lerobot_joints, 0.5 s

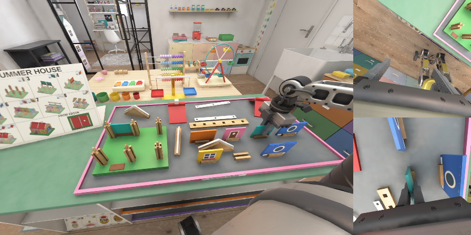R joints 82 106 -94 108 -92 78 -69, 270 -525 49, 0 0 -100, -95 32 0, 9. L joints 20 115 17 125 -47 104 -140, 243 323 318, 0 0 -100, 0 -100 0, 110. Torso joints 358. Base. Head -25 42. Camera 116 -35 438, 67 -32 -67, -42 -91 0
{"right_j1.pos": 81.7, "right_j2.pos": 105.8, "right_j3.pos": -94.2, "right_j4.pos": 107.6, "right_j5.pos": -91.5, "right_j6.pos": 77.8, "right_j7.pos": -69.2, "right_grip.pos": 8, "left_j1.pos": 20.3, "left_j2.pos": 115.2, "left_j3.pos": 17.2, "left_j4.pos": 125.1, "left_j5.pos": -46.9, "left_j6.pos": 104.2, "left_j7.pos": -139.9, "left_grip.pos": 100, "t1.pos": 358.3, "forward.pos": 0.0, "left.pos": 0.0, "turn_left.pos": 0.0, "pan.pos": -25.1, "tilt.pos": 41.9}

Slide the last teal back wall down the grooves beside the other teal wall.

{"right_j1.pos": 82.2, "right_j2.pos": 106.3, "right_j3.pos": -91.9, "right_j4.pos": 108.1, "right_j5.pos": -90.8, "right_j6.pos": 80.5, "right_j7.pos": -69.4, "right_grip.pos": 0, "left_j1.pos": 20.4, "left_j2.pos": 115.2, "left_j3.pos": 17.2, "left_j4.pos": 125.1, "left_j5.pos": -46.9, "left_j6.pos": 104.3, "left_j7.pos": -139.9, "left_grip.pos": 100, "t1.pos": 358.3, "forward.pos": 0.0, "left.pos": 0.0, "turn_left.pos": 0.0, "pan.pos": -25.0, "tilt.pos": 41.9}
